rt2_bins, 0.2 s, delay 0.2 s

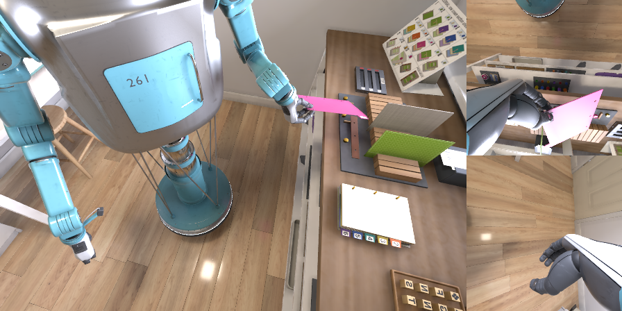R 144 -444 619, -51 -21 -84, 86 -24 -46, 40, tips 15 19 125, 21 74 125, 4 75 126. L 263 429 932, 14 95 -26, -31 29 90, 0, tips 16 -41 124, 23 -51 125, 3 -52 125. Base. Camera 572 -86 1464, -46 30 -84, 55 84 0

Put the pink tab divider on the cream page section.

0 128 128 128 128 128 128 147 128 128 128 128 128 128 128 128 128 128 119 123 128 128 128 255 129 128 128 128 128 128 129 129 127 128 128 128
